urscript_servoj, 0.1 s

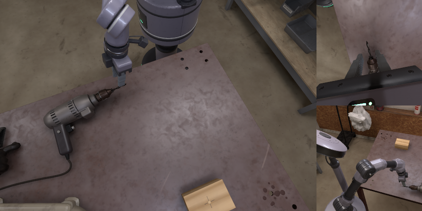R joints -53 35 94 -26 50 -140, 383 407 104, 21 3 -98, -15 99 0, 35. Torso joints 120. Camera 359 761 683, -12 -32 -94, -93 37 -1
servoj([-0.9280, 0.6154, 1.6385, -0.4471, 0.8658, -2.4354])
rq_move(174)
set_torso([0.120])

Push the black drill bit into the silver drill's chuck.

servoj([-0.9641, 0.5193, 1.6690, -0.4632, 0.9576, -2.4445])
